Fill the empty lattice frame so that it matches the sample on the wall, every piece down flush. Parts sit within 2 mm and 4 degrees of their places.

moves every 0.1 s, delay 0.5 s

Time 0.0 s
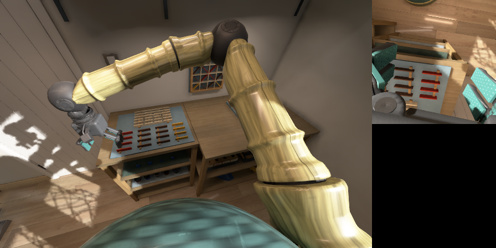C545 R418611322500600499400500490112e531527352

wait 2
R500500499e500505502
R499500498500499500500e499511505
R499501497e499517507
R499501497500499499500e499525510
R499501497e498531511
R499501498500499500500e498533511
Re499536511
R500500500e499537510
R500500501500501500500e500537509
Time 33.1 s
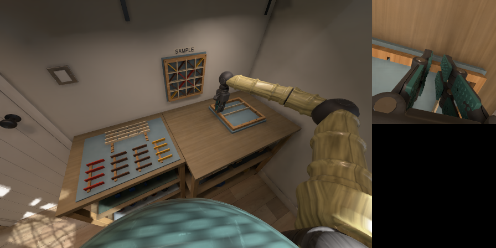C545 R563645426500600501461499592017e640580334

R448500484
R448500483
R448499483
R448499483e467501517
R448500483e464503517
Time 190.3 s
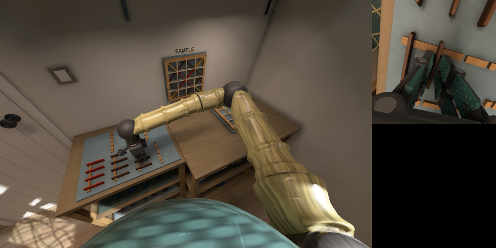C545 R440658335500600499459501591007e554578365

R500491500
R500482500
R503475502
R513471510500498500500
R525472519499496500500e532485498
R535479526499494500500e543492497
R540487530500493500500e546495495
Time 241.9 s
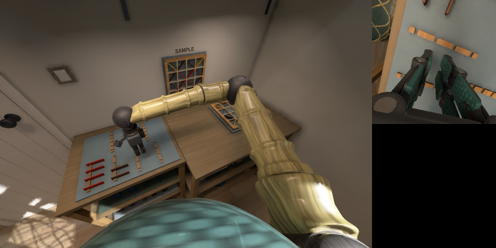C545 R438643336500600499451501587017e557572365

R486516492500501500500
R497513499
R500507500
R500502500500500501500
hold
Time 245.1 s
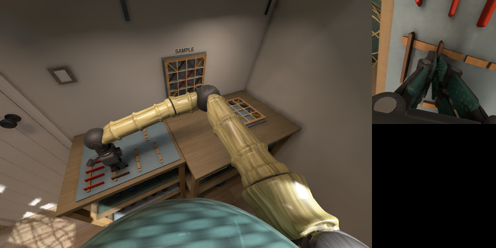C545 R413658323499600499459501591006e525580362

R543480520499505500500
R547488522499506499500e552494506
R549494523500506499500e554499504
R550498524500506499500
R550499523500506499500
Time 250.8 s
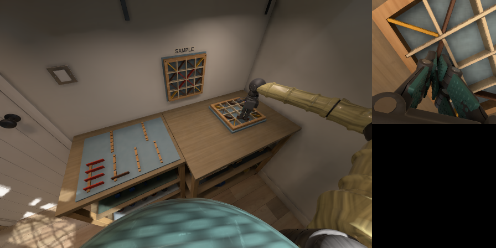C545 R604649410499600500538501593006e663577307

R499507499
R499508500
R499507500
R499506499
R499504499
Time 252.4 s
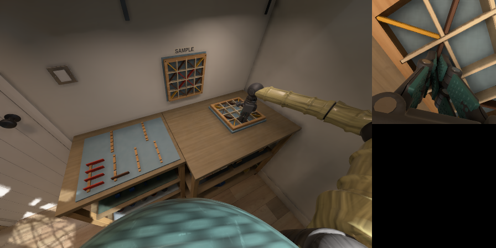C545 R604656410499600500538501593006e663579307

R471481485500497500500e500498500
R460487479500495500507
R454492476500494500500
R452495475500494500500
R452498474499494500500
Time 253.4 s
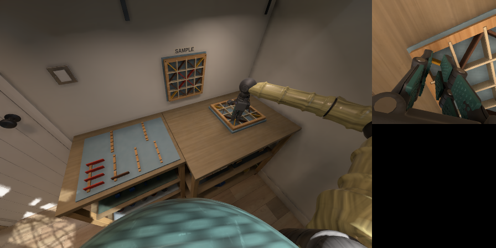C545 R583644399499600500529500596017e662575309

R452500475499494500500e481500522
R452500475500494501500e479500522
R453500475500495501500e477500523
R453499475500495500500e474498525
R452499475499494500500e472498526
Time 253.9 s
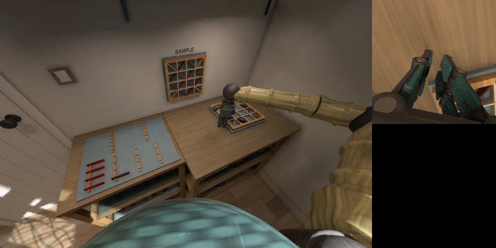C545 R557644385499600500518500598017e655575318

R452500474499494500500e468499527
R453500474500494501500e468499525
R453501474500494501500e465499525
R453500475500494500500e461499526
R452499475500494500500e457499526
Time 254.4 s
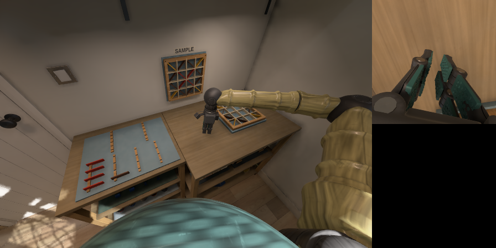C545 R533643373499600500508500600017e643573331

R452500474499494500500e455500525
R453500474499494501500e455500522
R453500475500494501500e454499520
R453500475500494500500e449500519
R452498475500494500500e449500518
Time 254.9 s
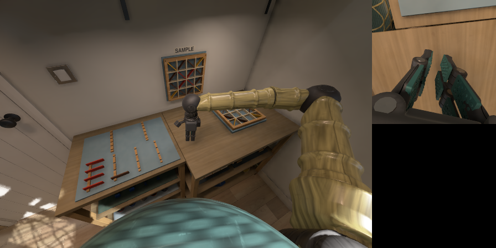C545 R505643358499600500496500600017e623572345

R453500474500494501500e447501514
R453501475500494501500e448501512
R454501475500494500500e446502510
R453498475500494500500e446501508
R453500474500495501500
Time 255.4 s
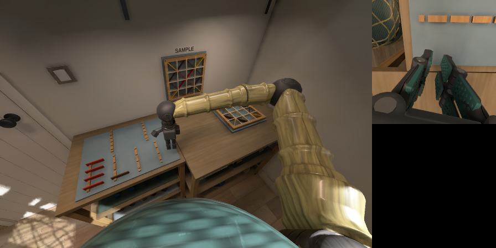C545 R479643344500600499484501599017e597571358

R453501474500495501500
R453502475500494500500
R453503475500494500500e445506497
R454505475500494501500
R459511477500494501500
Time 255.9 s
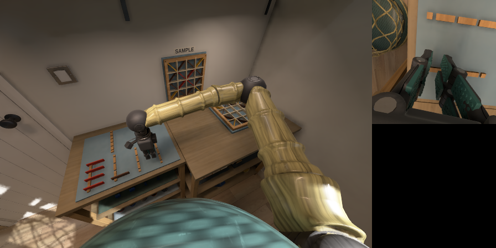C545 R453644331500600499473501596017e567572365

R466515482500496501500
R479517489500498501500
R493515496
R501510500
hold
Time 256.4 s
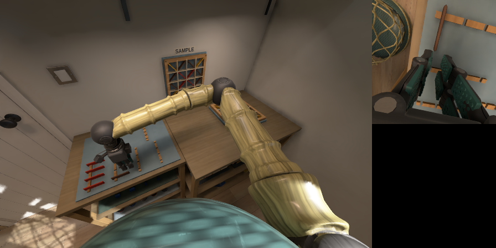C545 R428645317500600499463501593017e537574364

hold
hold
hold
hold
hold
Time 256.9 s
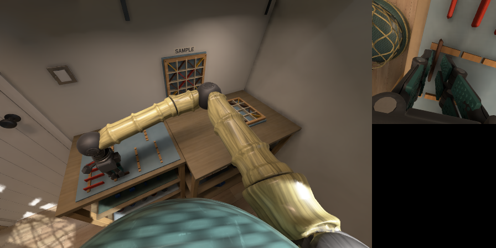C545 R418653312500600499459501591017e525578362

R501500500
hold
hold
hold
R499505500500499500500
R498510501
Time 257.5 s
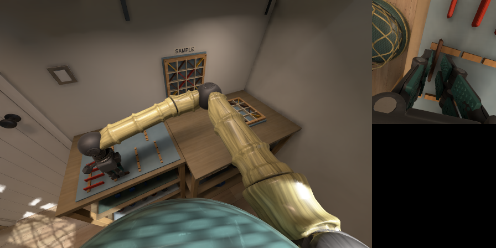C545 R418653312500600499459501591017e526578362

R498512501
R499510500
R500507499e501506501
Re500505500
hold
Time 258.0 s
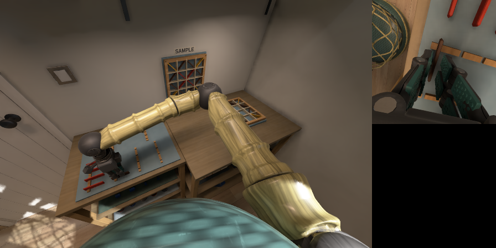C545 R418654312500600499459501591017e526578362

R500500500
R500500500500500500483
hold
hold
hold
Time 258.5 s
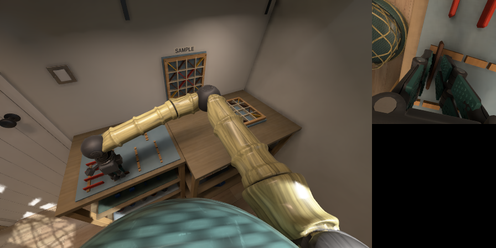C545 R417657312500600499459501591017e525581362

hold
hold
R500496500
R500491500
R501482500
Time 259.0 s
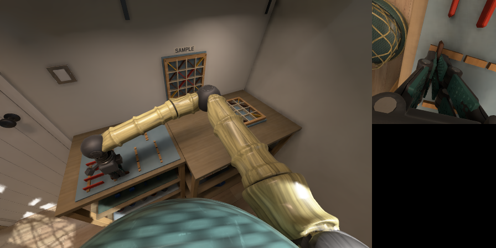C545 R417657312500600499459501591006e525581362

R504475501
R515471508500498500500
R529473515500497500500e534486506
R539479521500496500500e548491508
R545488524500495500500
R546494524500495499500
R547497524500495499500
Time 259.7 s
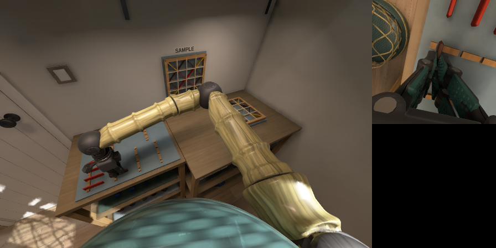C545 R418650313499600499459500591006e527576362

R547499525500495499500e555501499
R547500525500495499500e557503497
R547500525500495500500e555501493
R547500525500495500500e556500491
R547500525500495499500e555501489
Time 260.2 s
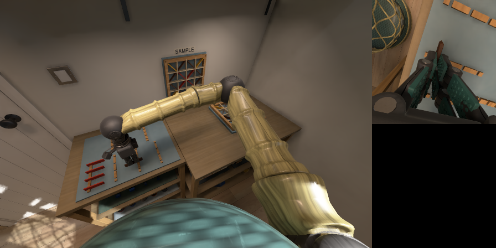C545 R439642323499600499451500587006e551572365

R547500525500495499500e551498486
R547501524500495499500e551501484
R547498525500495500500e550500481
R547499524500495500500e549500479
R547500525501495499500e546501478
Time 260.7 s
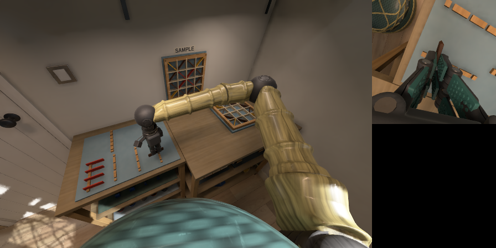C545 R465641337498600499443500582006e583572362

R546500525501495499500e544502477
R546500525500495500500
R547500525500495500500
R547500524500495499500
R547500524500495499500e536503473
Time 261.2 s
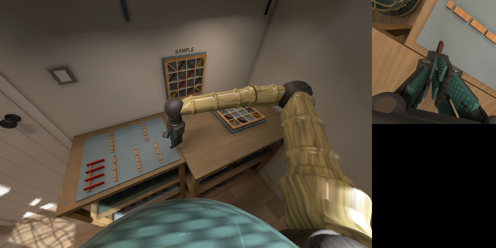C545 R491641350498600499435500576006e611572352

R546499525501495500500e532504473
R547500525501495500500e530502473
R547500524500495499500e527503475
R546499524500495499500e524502476
R546500525501495499500e523503476
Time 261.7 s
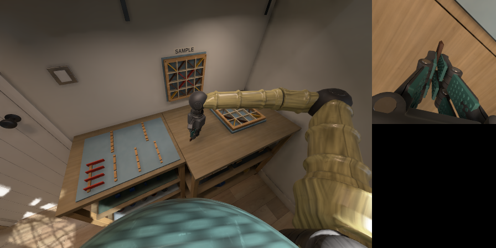C545 R517642363498600499428499570006e634573338

R547500524501495500500
R547499524500495500500
R546500525500495499500
R546500525500495499500
R547499524501495500500
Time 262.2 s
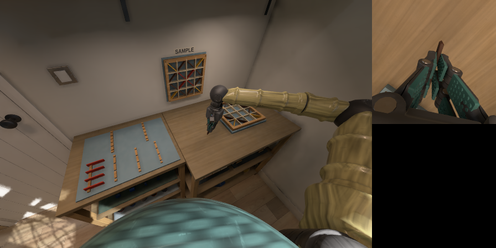C545 R543641377498600499422499562006e650574323

R547499524501495500500e511504485
R547499525501495499500e507505490
R546500525500495499500
R546500524500495499500
R546500524501495499500
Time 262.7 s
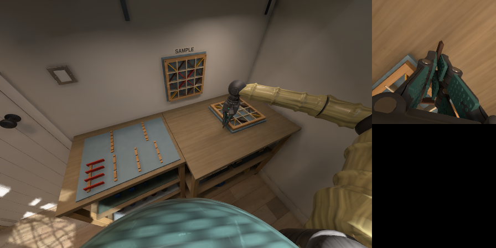C545 R569641390498600499416499554006e660575312

R546502524501495500500
R545504524500496500500
R541507522500496499500e499506502
R535511519501496499500
R521514511
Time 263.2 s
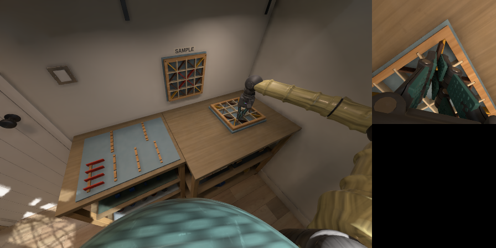C545 R595641404497600498411498546006e664576306

R507513505
R499509501
hold
hold
hold
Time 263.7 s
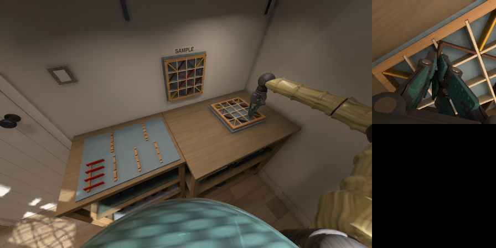C545 R619645416497600498408498538006e664578305

hold
hold
R498498500
hold
R498499500
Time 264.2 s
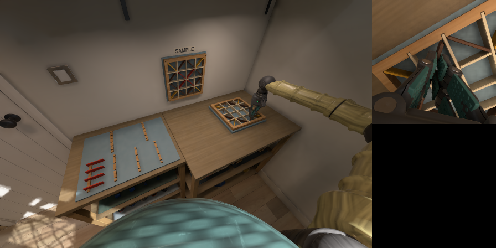C545 R621649417498600499407498538006e664579306

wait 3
R498501499
R497502499
R498502500
R499502500
R499503500
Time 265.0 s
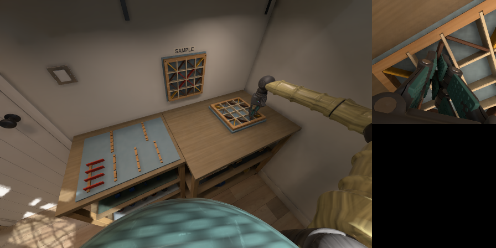C545 R620649417498600499407498538006e664579306

R499503500
R499503500
R500504499
R500506499
R499508499
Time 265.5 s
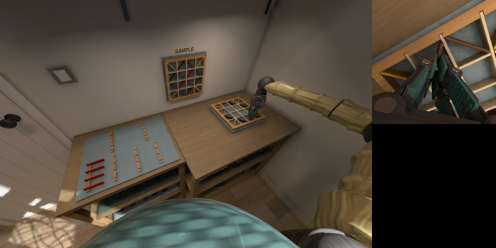C545 R620650417498600499407498538006e664579306

R499507500
R499506500
R499506499
R499505499
hold
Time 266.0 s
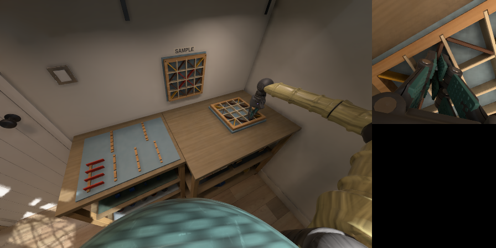C545 R620653417498600499407498538006e664579306

hold
R499501500500500500510
R499501500500500500504
R499499500
R499491499
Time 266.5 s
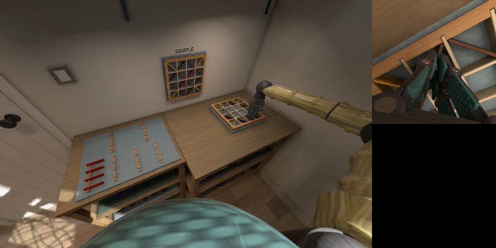C545 R620656417498600499407498538006e663580307

R498482499
R492477497500501500500
R483477494500502500500
R469481489500503500500
R457487485499504500507
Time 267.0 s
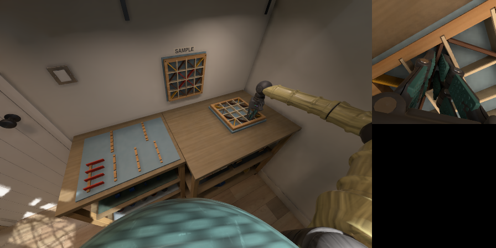C545 R620656417498600499407498538010e663580307

R451492483499504500500e496500506
R449495482500504500500
R449498481500504500500
R449499481500505500500
R449500482499505500500
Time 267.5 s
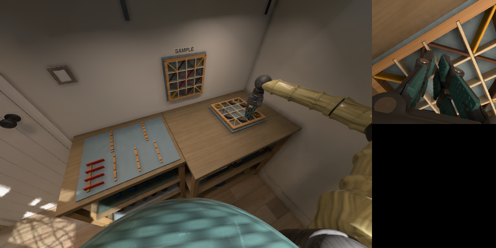C545 R610646413498600499409498541011e664577306

R449500482499504501500e488502516
R449500481500504501500
R450500481500505500500
R449499482500504500500
R449499482500504500500
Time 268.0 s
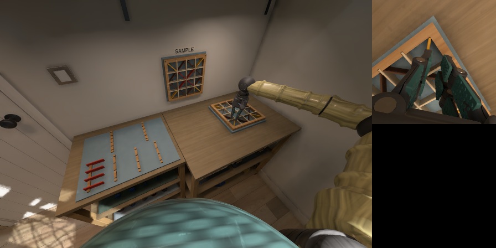C545 R583644404499600500413499549017e660576311

R449499482499505501500e479500522
R450500482499505501500e477502523
R450501481500504500500e474500524
R449499481500504500500e473499524
R448499482500504500500e470499525
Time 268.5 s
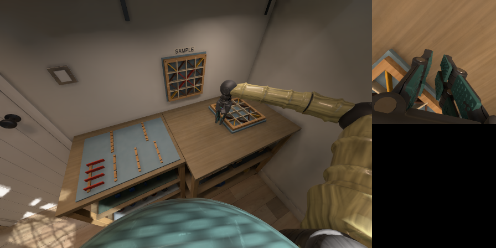C545 R555644394499600500417499555017e652575321

R449499482500504501500e467500525
R449500482500504501500
R450500482500505500500
R450500481500505500500
R449499481500504500500e461501522
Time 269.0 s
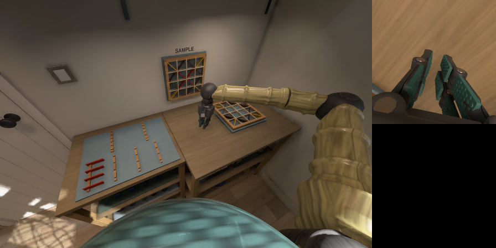C545 R528643384499600500422499563017e639574335

R449500482500504501500e458503521
R449500482500505501500e455502520
R450500481500505500500
R450500481500504500500
R450500481500504500500
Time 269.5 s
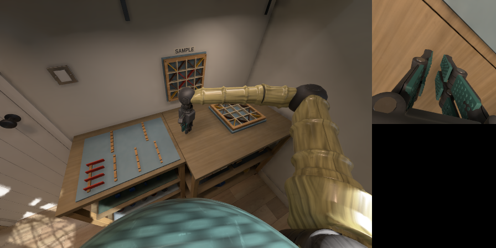C545 R500644374499600500428500569017e619573348

R450500482500504501500e453501512
R449500482500504501500e451503510
R450500481500505500500e450504509
R450499481500505500500
R449500481500504501500
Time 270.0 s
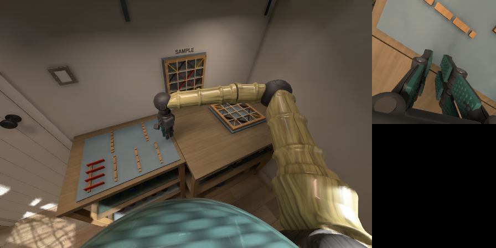C545 R472645365500600500434500575017e594574359

R450501482500504501500
R450499483500504500500e449501499
R450499481500504500500e449503497
R450500481500505501500e450504495
R450499482500505501500e451502493
